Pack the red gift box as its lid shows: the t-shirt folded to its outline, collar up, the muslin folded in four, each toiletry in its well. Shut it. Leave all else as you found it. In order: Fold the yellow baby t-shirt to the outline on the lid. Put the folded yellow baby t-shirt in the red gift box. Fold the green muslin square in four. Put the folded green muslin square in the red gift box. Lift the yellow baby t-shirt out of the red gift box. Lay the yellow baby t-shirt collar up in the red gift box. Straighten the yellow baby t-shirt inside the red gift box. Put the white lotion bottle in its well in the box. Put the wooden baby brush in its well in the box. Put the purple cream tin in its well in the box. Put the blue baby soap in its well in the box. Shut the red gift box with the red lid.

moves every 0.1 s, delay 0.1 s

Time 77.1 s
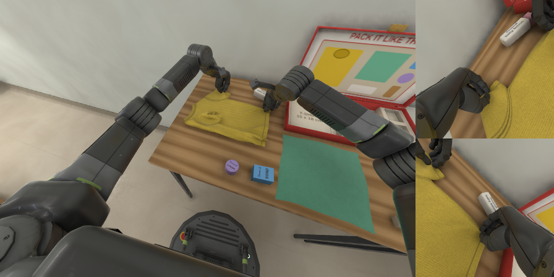C556 R560612357499600498524503597000t516543621i521557624m504556623r487556622l473559610e604572272 L513612391500600501424500436000t516456620i521442623m504441623r487440622l472438609e448576316

Rt502516493m500496499l500498500 L497503498t502484492i500511496m500504499
R500503497t503516492r500498500 L497503498t502483492i500513496m500504499r500503500l500503500
Rt503518492i500487496m500495499r500498500l500498500 L497503498
Rt502516493 Lt502483492m500504499
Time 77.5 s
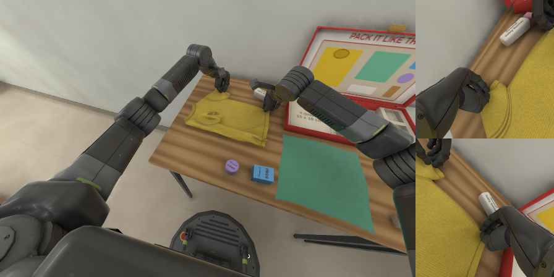C556 R560612357499600498524502597000t516544621i520557624m504555624r487554622l473557610e604572272 L513612391500600501424500436000t516455620i521441624m504444623r487443622l472441609e447576316

R499504498t502515494i500488497r500498500l500498500 L498504498i499514495r500502500l501502500
Rt502514494i499488496r500498500l500498500 Li499515495m500504499
R499504497t502514494r500498500l500498499 L498504498t502482492r500502500
Rt502517493i499487495m500495498r500498500l500498499 L497504498l500501500
Rt503521490i499485494m500494497 Lt503481491i500516494m501504499r500501500l500501500
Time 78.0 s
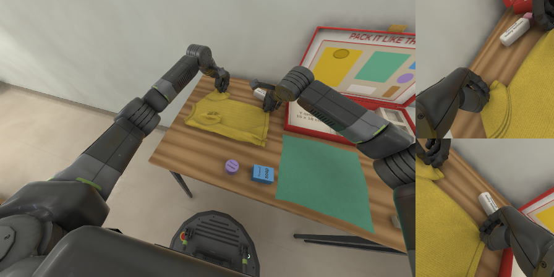C556 R560612357499600498524502597000t515544621i521556625m504554624r487552622l472554609e604572272 L513612391500600501424501436000t516455620i520442625m504446623r487446622l473444609e447576316

R499504497m500493497 L497504497t503480490i500517493m501505498r500502500l500502500
Rt503522489i499484493
Li499518493m500505498
Ri500483493
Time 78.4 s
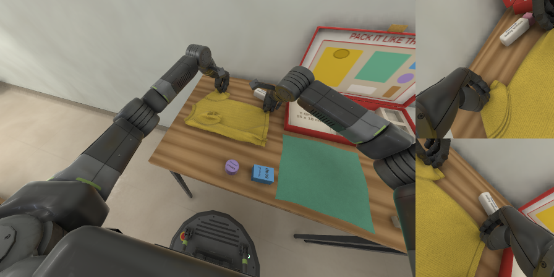C556 R560612357499600498524502597000t515545622i520557625m504553624r487551622l472553609e604572272 L513612391500600501424501436000t517455621i522441625m505446623r487448622l473445609e446576316

R500503498m501493497l500499500 L498504498
Rr500499500 Ll500501500
Lt501479490m500504498
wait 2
Lr500501500
Li498519493
hold
Li497519493m501505498
Lt501479489r500501500l500501500
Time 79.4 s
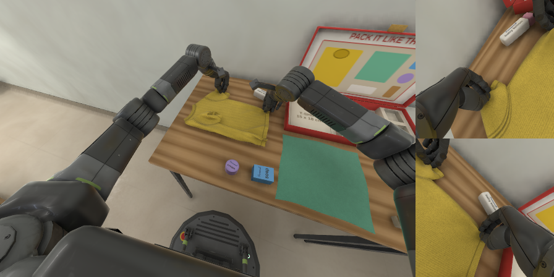C556 R560612357499600498524502597000t516545622i522556625m504553624r487550622l472552609e604572272 L512612391500600501424500435000t517454621i524442626m504447623r487449622l473447609e446576316

hold
Li498519492
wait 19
L497504500
hold
hold
hold
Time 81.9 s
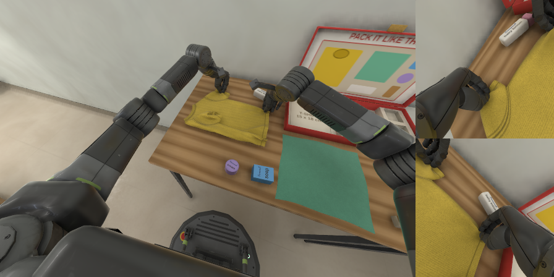C556 R560612357499600498524502597000t516545622i522556625m504553624r487550622l472552609e604572272 L512612390500600500423500436000t515454621i520442626m504448623r487450622l473448609e446576316

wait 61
R499503498500500499500 L498503499
R499502497501500499500 L497499497500497500500
R498500496503499498500 L496494495502495498500
R498498495504499498500 L495490492503494497500
R498497494504499498500 L496486490503493497500
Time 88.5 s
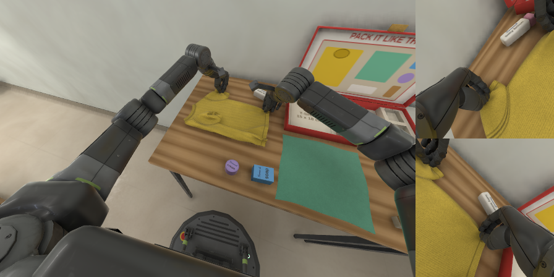C557 R560612356500600500524500597000t516545622i522556625m504553624r487550622l472552609e605572271 L512611389501600501426502433000t515454621i520442626m504448623r487450622l473448609e444578315

R498496494504499498500m500493497 L496486490503493497500
R498495494505499498500t503522489 L497487490503494497500
R498495495505499498500 L497488490503494497500
R498495495505499498500 L496487489503494497500
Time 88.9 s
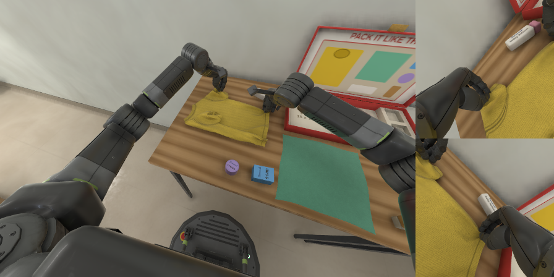C557 R559611354503600506522493597000t516545622i522556625m504553625r487550622l472552609e607573270 L511606386505600506432508427000t515454621i520442626m504448623r487450622l473448609e437580313

R498496495504499498500m501493497l500499500 L495489488503494497500
R499496494504499498500 L495489488503494497500
R498496494505499498500 L496490488503493497500
R498496494505499498500i497483493m500492496r500499500 L496490487503493497500
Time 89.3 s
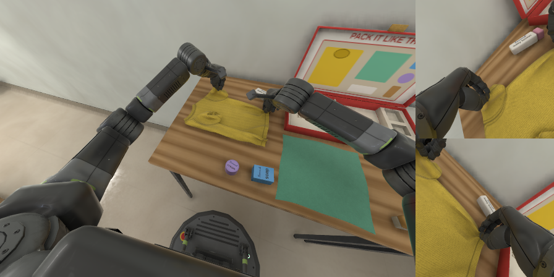C557 R559609353506599513521486597000t516545622i522556625m504553625r487550622l472551609e608573268 L509601382509599511440514422000t515454621i520442626m504448623r487450622l473448609e432583312

R498496494505499498500 L496491486503494497500
R498497494504499498500 L495491486503494497500
R498498493504499498500t504523488 L495493486503494497500
R498497493505499498500 L495493486503494497500
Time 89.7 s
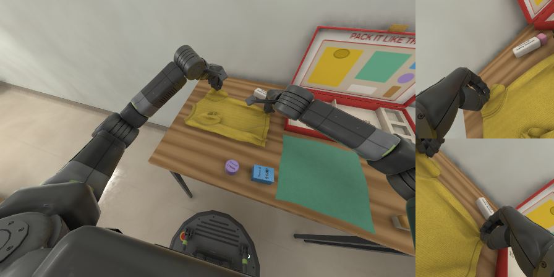C556 R558608351509598520519479596000t514545622i518556625m503553625r487549622l472551609e610574266 L507598377512598517448521417000t515454621i520442626m504448623r487450622l473448609e427585310

R498497493505499499500 L495494485502494497500
R497497493505499499500 L495494485503494497500
R498498493504499498500 L495496485503493497500
R498498493504499498500 L495497485503493497500e491505494
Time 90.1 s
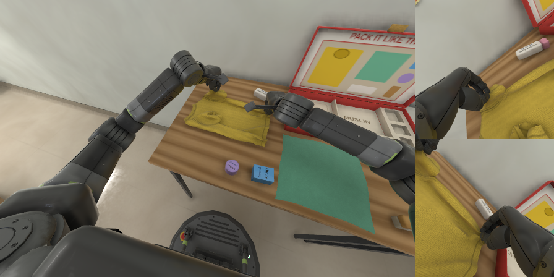C556 R557607348511596527517471594000t514545622i518556625m503553625r487549622l472551609e611576264 L505595371515596523458527414000t515454621i520442626m504448623r487450622l473448609e423589306

R498499494505499498500 L495498485503494497500
R497499493505499498500 L495499485503494497500
R497500493505499498500 L495500485503494497500
R498499493505499498500e503500497 L495500485503494497500
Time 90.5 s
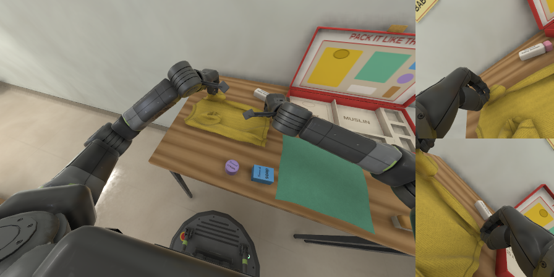C556 R557607347513594533515465593000t513545622i518556625m503553625r487549622l472551609e612577263 L504595366517595528466532412000t515454621i520442626m504447623r487450622l473448609e420591305

R498500494504499498500 L495501485503494497500
R498499494504499498500 L495502485503493497500
R498500494505499498500 L495503486503493497500
R498501493505499498500 L495504486503494497500
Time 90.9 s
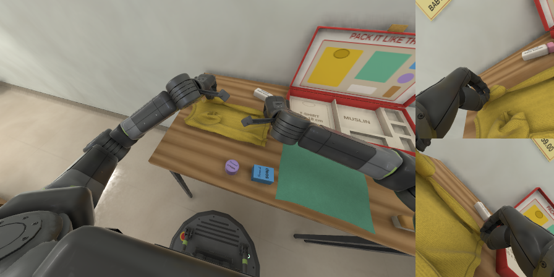C556 R556607344515590540512458590000t513545622i518556625m503553625r487549622l472551609e613578261 L501595360518592534477538410000t515454621i520442626m504447623r487450622l473448609e418596300

R498502493505499498500 L496505486503494497500
R498501494504499498500 L496505486503494497500
R498501494504499498500 L496506487503494497500
R499501495504499498500 L496506488502494498500
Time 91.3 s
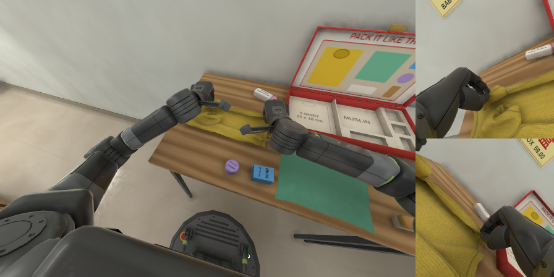C556 R555607343517588545510453588000t513545622i518556625m503553625r487549622l472551609e614579260 L500597355519590539486542410000t515454621i520442626m504447623r487450622l473448609e417599298

R499501496503500499500 L498504492502496499500
hold
L500500499500500500500
hold
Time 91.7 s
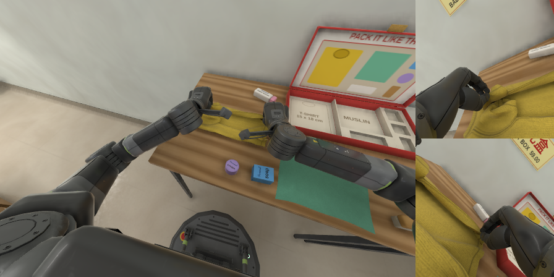C556 R555608341518585549509449586000t513545622i518556625m503553625r487549622l472551609e614581259 L499599352519588543492545411000t515454621i520442626m504447623r487450622l473448609e417602295

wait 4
L500498499
hold
hold
hold
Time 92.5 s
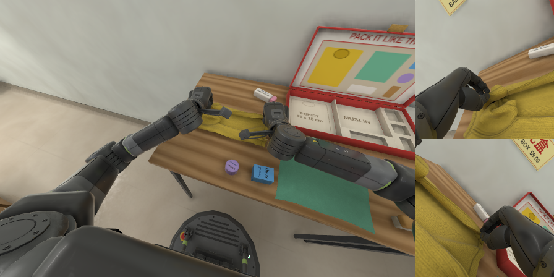C556 R555608342518585549509449586000t513545622i518556625m503553625r487549622l472551609e614581259 L499599352519589542491544411000t515454621i520442626m504447623r487450622l473448609e417602295

R500499498503499499500 L499502496502497498500e499502497
R499498497505498499500 L498505492504495496500
R499500496506498498500 L498508489504493495500
R499501495505499498500 L497508489503493496500
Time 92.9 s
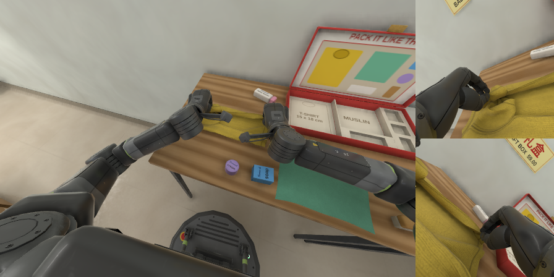C556 R555608341518583553507446584000t513545622i518556625m503553625r487549622l472551609e614581258 L498601351520586546497548412000t515454621i520442626m504447623r487450622l473448609e417603294

R499503495505499498500 L498509490503494497500
R499503496505499498500i502482493 L497510492503494497500
R498503496505499498500 L498511492503493497500
R498502497504499499500 L498510493503494497500
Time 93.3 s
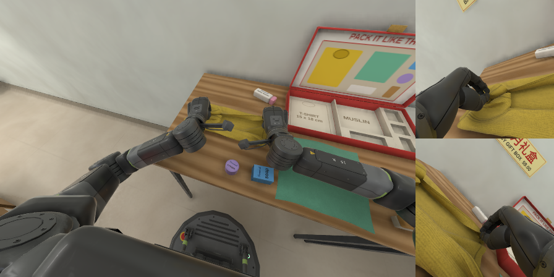C556 R555609340520578559504440580000t514545622i519556625m503553625r487549622l472551609e615584256 L497605347520583552508551414000t515454621i520442626m504447623r487450622l473448609e418608290

R499501497503500499500m501492496l500499500 L499506495502496498500
Rr500499500
R499500499500500500500
hold
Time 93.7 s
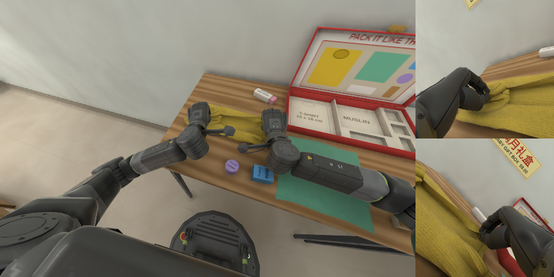C556 R554610339521576561503437578000t515545622i521555625m504553625r487548622l472550609e615585255 L497607346519582554513553416000t515454621i520442626m504447624r487450622l473448609e419611287

hold
R500497500 L499498499
Rt503518491i499487494m501495497r500503500l500502501 L499497499t503484492i500516494m500503499r500498500l499498500
R500497499t502503498i500497498m500503499r500510501l500507501 Lt501499499i501505498m500495501r500492500l499493501
Rt501488502i501507500m500510500r500515500l500514501 Lt500514502i501495499m500489501r501491500l499488501
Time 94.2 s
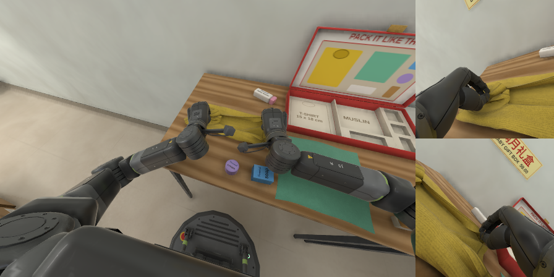C556 R554610340521576561503437578000t515545622i520555625m504553625r487548622l472550609e615585255 L497607346519582554513553416000t515454621i520442626m504447624r487450622l472447609e418611287

Rt500484503i501509500m500512501r500511500l500514500 Lt499518503i501493500m500487502r500487500l500490500
Rt501482503i500510500m500510501r500508499l500509499 Lt499519503i500491500r500492500
Rt500491501i500505500m500504500r500505500l501505499 Lt500509501i500495500r500493500l501494499
Rt500497500r500503500 Lt500502500i500499500m500499500
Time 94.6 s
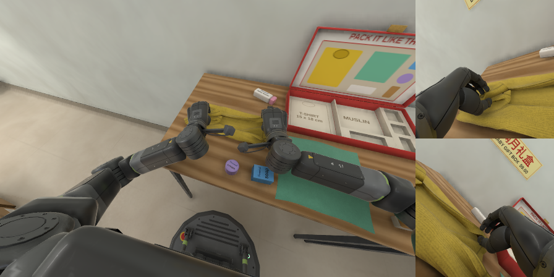C556 R554609340521576561503437578018t515531624i521563625m504564625r487562622l472565609e615585255 L497607346519582554513553416020t515470624i521436626m504435625r487437622l472436609e419611287

Rt500501500
hold
R499496497 L499495498
R498490493e502495502 L498488494
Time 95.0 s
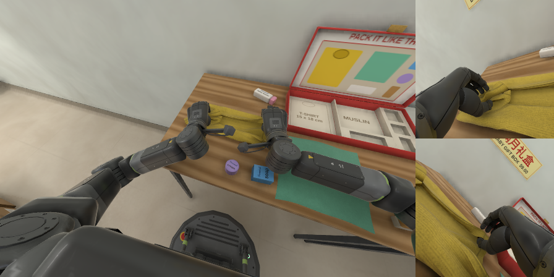C556 R554609340521576561503437578021t515529624i521565625m504565625r487565622l473567609e615585255 L497607346519582554513553416023t515472624i521434625m504434625r488434622l472431609e419611287

R498485490499499499500e504491501 L498483492500502501500
R501485489497496498500e509487496 L499483493499504502500
R504487489495493498500e514483491 L499484496498507504500
R507489489493490498500 L500487499497511506500
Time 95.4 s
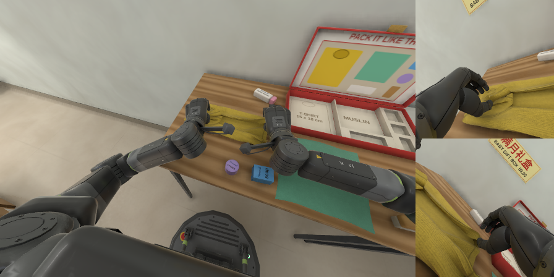C556 R554604336520578560499439579021t515529624i521565625m504565625r487565622l473567609e617582255 L497601344520583553509552415023t515472624i521434625m504434625r488433622l472431609e419610289

R508488489492489497500 L501489501497513507500l500501500e487482511
R508487488492488497500 L502489502497514507500
R508487488491487497500 L502489502496515508500
R509487487491487496500 L502488502496515508500
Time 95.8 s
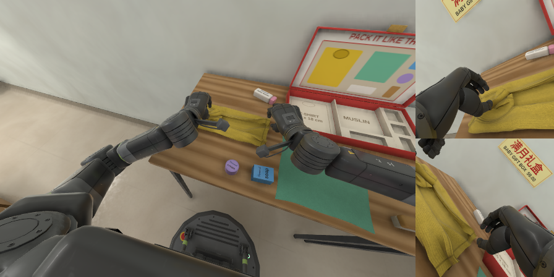C556 R557600331514584553484449584021t515529624i521565625m504565625r487565622l473567609e624573248 L497597344520587545488548413023t515472624i521434625m504434625r488433622l472432609e414603293

R510487488490487496500 L501488503496515508500m500501500r500501500
R509488487490486497500 L502488502496516508500
R509487487490486497500 L502488502496516508500
R509487487491487497500 L502488502496515508500
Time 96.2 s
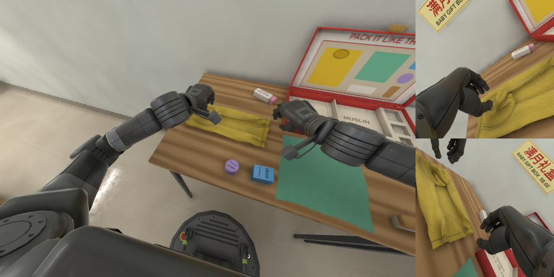C556 R561596326509590543465462586021t515529624i521565625m504565625r487565622l473567609e630562240 L498592345518592536463540416022t515472624i521434625m504435625r488434622l472432609e410595297

R509487488491487497500 L502488502496515508500t500499500i500501500
R509488488490487497500 L502488502496515508500
R508489489490488496500 L502489502496515507500
R508488489491488496500 L501489502496514507500
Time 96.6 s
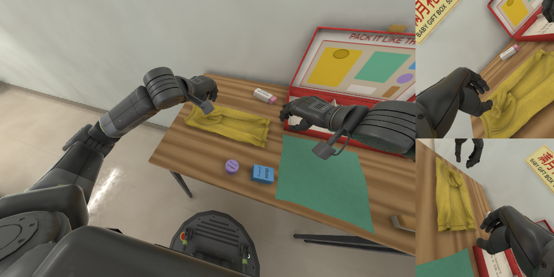C556 R564591321506594532448475582021t515529624i521565625m504565625r487565622l473567609e633554233 L499588346514595527442530424021t515471624i521435625m504435625r488434622l472432609e409588302

R507489489492488497500 L501489501496513507500
R507490489492489498500 L502489501497513507500
R506490490492490498500 L502491501497512506500
R505491491493490497500 L502492501497511505500
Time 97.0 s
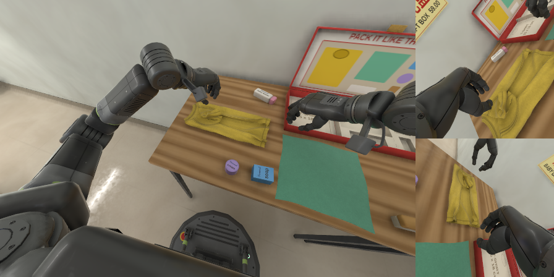C556 R568587316505597522434487574021t515529624i521565625m504565625r487565622l473567609e633549231 L500584346508598520426519436021t515471624i521435625m504435625r488434622l472432609e411581305

R503493493495492498500 L501493500498508504500
R501496496 L500496500
hold
L499499499500500500500
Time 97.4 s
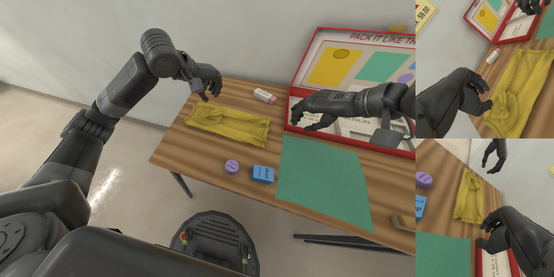C556 R569585314505598517428492569021t515529624i521565625m504565625r487565622l473567609e633548231 L500583346506598517419514443021t515471624i521435625m504435625r488434622l472432609e412578308

L499499499
hold
B505507500
B513519500
B521532500
B526538500
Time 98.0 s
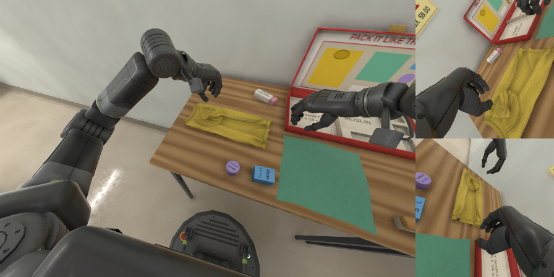C556 R568585315505598517428492569021t515529624i521565625m504565625r487565622l473567609e632548233 L500582347505598517419514443021t515471624i521435625m504435625r488434622l472432609e411578310

B525536500
B519527499
B509514499
hold
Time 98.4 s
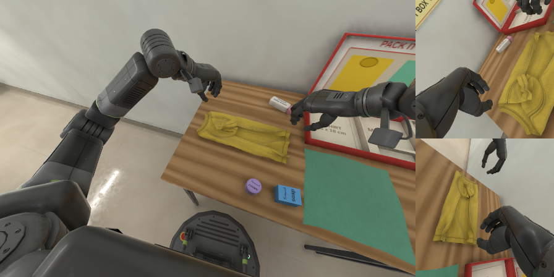C557 R569585313506599516428493569021t515529624i521565625m504565625r487565622l473567609e635548229 L500583346506599516419514442021t515471624i521435625m504435625r488434622l472432609e414578306

hold
hold
hold
hold
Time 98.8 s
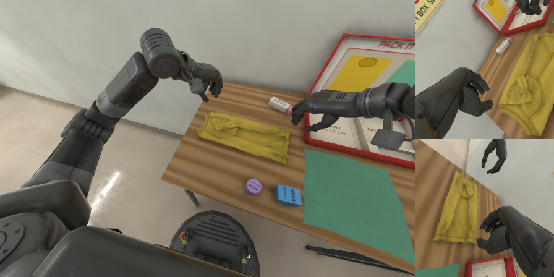C556 R569585314505598517428492569021t515529624i521565625m504565625r487565622l473567609e633548231 L500582346505598517419514443021t515471624i521435625m504435625r488434622l472432609e412578309

hold
hold
hold
hold
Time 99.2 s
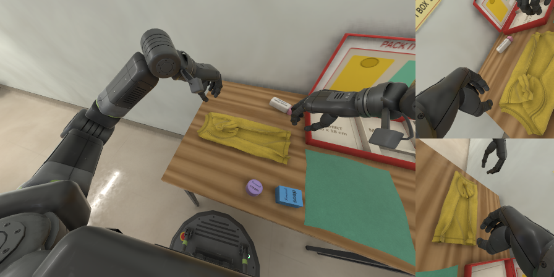C556 R569585314505598517428492569021t515529624i521565625m504565625r487565622l473567609e633548231 L500583346506598516419514443021t515471624i521435625m504435625r488434622l472432609e413578307

hold
R498501498499498500500 L509501497499504501500
R497504495499496500500 L518503494499509501500
R497505493498495501500 L525504492499512502500
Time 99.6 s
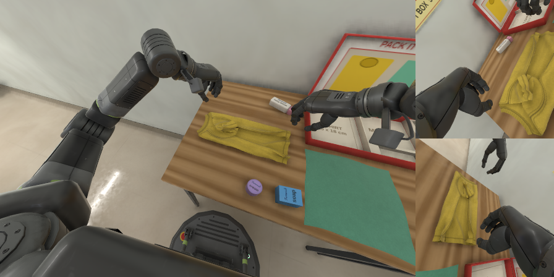C556 R569585314505599516427493568021t515529624i521565625m504565625r487565622l473567609e633548231 L501583346505599516418514444021t515471624i521435625m504435625r488434622l472432609e414578308

R496506493498494501500 L527505492498513502500
R496506493498494501500 L530505491498514502500
R495507493498493501500 L531506491498515502500
R495506492498493501500 L532505491498516502500
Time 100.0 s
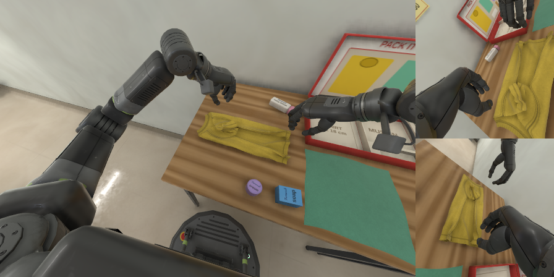C556 R567588311503599514422494562021t515529624i521565625m504565625r487565622l473567609e633549231 L512585343505599512409510459021t515471624i521435625m504435625r488434622l472432609e422578311

R495507492498493501500 L533505491498516502500
R495507491497493501500 L534506490498517502500
R495508491497492501500 L535507490498517503500
R494508491497492501500 L536507490498517503500
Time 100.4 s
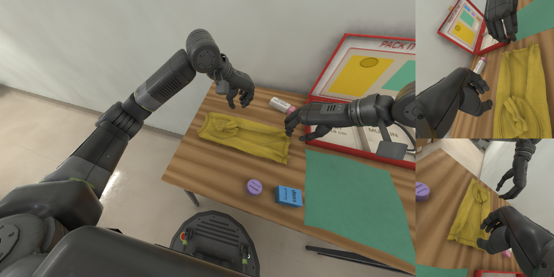C556 R565592308500599511416494554021t515529624i521565625m504565625r487565622l473567609e633551230 L526588339504600508402505481021t515471624i521435625m504435625r488434622l472432609e435578314

R494508492497492501500 L536506490498517502500
R494507492497492501500 L536506489498518502500
R494508491498492501500 L536506489498518502500
R494508491498492501500 L535507490498517503500
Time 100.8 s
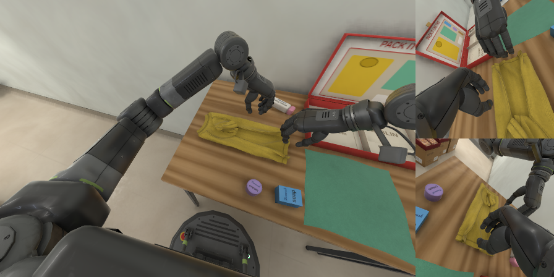C556 R563595304497600506410495544021t515529624i521565625m504565625r487565622l473567609e633553231 L541591335501600504400501507021t515471624i521435625m504435625r488434622l472432609e451576316

R494508491497492501500 L535507490498516503500
R495509493497494501500 L533509490498513502500
R496510495498495501500 L531513490499509501500e532490493
R497512497 L528515492e523488496
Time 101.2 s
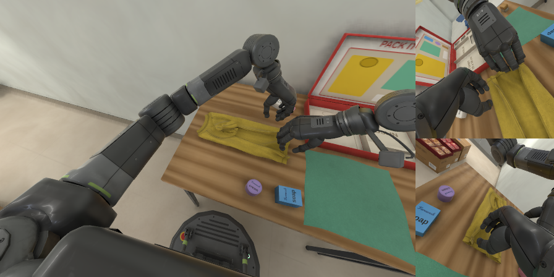C556 R561599301495600502406495535021t515529624i521565625m504565625r487565622l473567609e632554232 L556595331497600501404497529021t515471624i521435625m504435625r488434622l472432609e468572313

R498514498 L527515493e519487496
R498514499 L525517493e518490495
R499513499 L522516493e518492494
R499512499 L513518496e511497496
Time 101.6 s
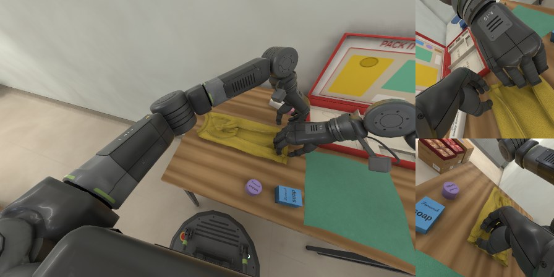C556 R561605300495600501406495532021t515529624i521565625m504565625r487565622l473567609e632556233 L568602328497600501405497532021t515471624i521435625m504435625r488434622l472432609e476567311

R499510499 L505520498e504500498
R499506500 L499514500e500502500
hold
hold
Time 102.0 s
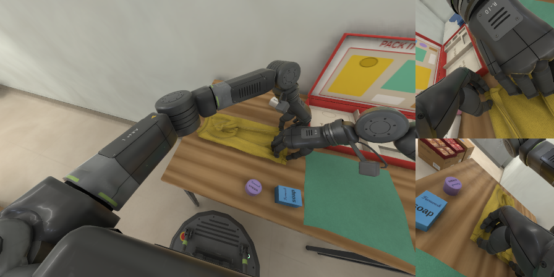C556 R561610300495600501406494532021t515529624i521565625m504565625r487565622l473567609e632558233 L572610327497600501405497532021t515471624i521435625m504435625r488434622l472432609e479567311

hold
hold
R499499499
hold
L498499499
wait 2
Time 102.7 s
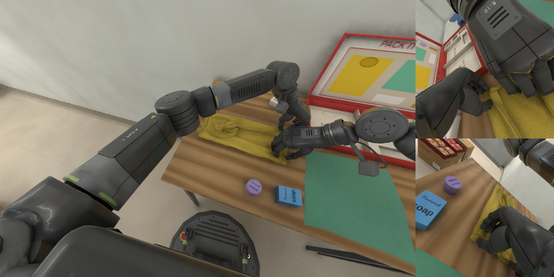C556 R561610300495600502406494532021t515529624i521565625m504565625r487565622l473567609e632558233 L571610327497600501405497532021t515471624i521435625m504435625r488434622l472432609e478567311

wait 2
R499500499 L499500499
R499503499 L499502499
R499505499 L499504499
R499505500 L499505499
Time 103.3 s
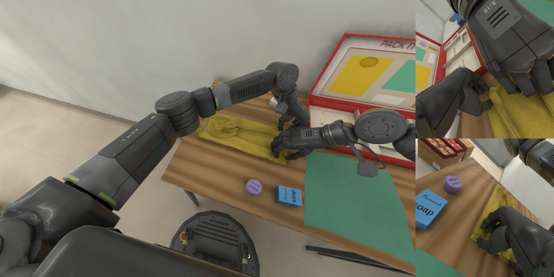C556 R561611300495600502406494532021t515529624i521565625m504565625r487565622l473567609e632558233 L571611327497600501405497532021t515471624i521435625m504435625r488434622l472432609e478567311

R498505500 L499506499
R498505499t500499500 L498506500
R499504499m500500501 Li500499500
R500503499 L498504500
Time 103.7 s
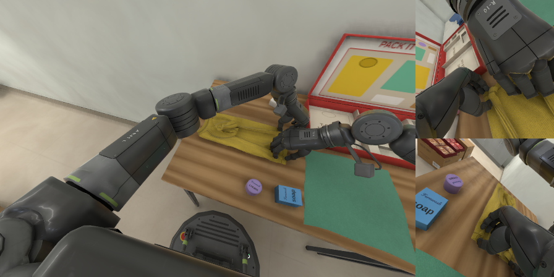C556 R561612301495600502406495533021t515529624i521565625m504565625r487565622l473567609e632559234 L572612328498600501405497532020t515471624i521436625m504436625r488434622l472432609e479568311

Lt501500501m500499500
R499502499 L498503500
R499502499
Ri500499501 L498502500i500499500
Lt501501500
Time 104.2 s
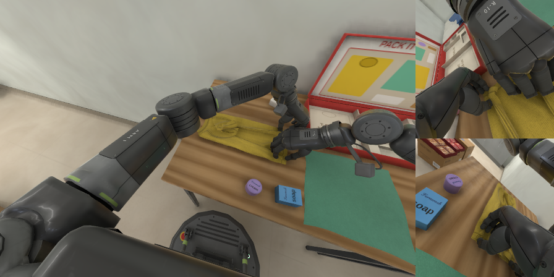C556 R561612301495600502406495532021t515529624i521565625m504565626r487565622l473567609e632559233 L572612327497600501405497532020t515471625i521435625m504435625r488434622l472432609e479568311

R499501499
hold
Rt500498501m501500500 Lm500499501
Ri500500499
Rm500500499
Ri500501499 Li500500501
Lt501502501
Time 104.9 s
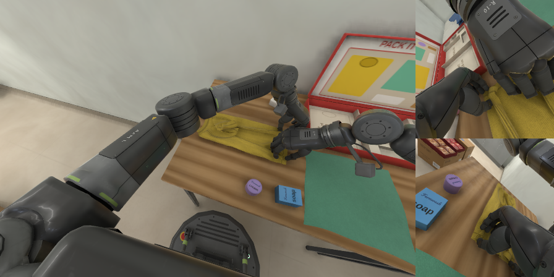C556 R561611301495600502406495532020t515529624i521564625m504564625r487565622l473567609e632559233 L572612327497600501405497532021t515471624i521435625m504435625r488434622l472432609e479568311

R499502499500500499500
R499502499499500497500m500500501 L499502500501500503500
R499503499499500497500 L499503500501500504500t501502500i501499500m499499500
R499502500499500498500 L499503500501500503500
